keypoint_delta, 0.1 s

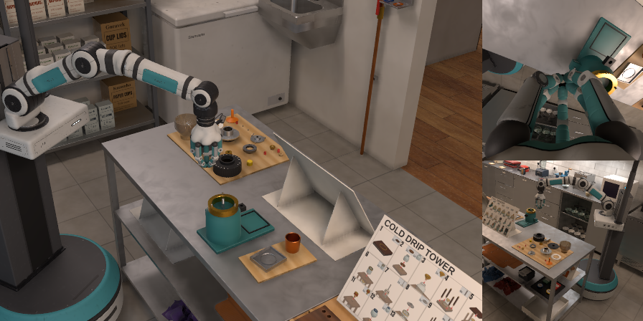R -104 1136 1758, 0 100 0, 7 0 -100, 11, tips 0 -13 147, 14 -4 147, 9 11 148, -8 12 148, -14 -5 148. Base. Camera 2146, 1 54 84, 100 -1 0

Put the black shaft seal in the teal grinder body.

R500500500501500489499500512t500511494i486505492m491488491r509488491l514505492 B538480501
